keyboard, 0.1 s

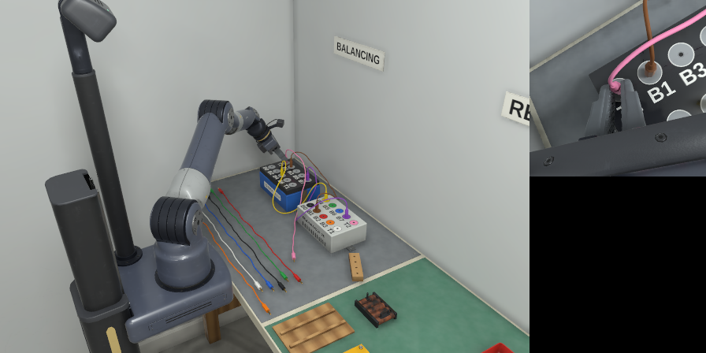R 38 851 1648, 57 81 12, 22 -1 -98, 10. Base. Camera 966, -2 49 87, 100 4 0

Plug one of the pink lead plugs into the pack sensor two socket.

> z15
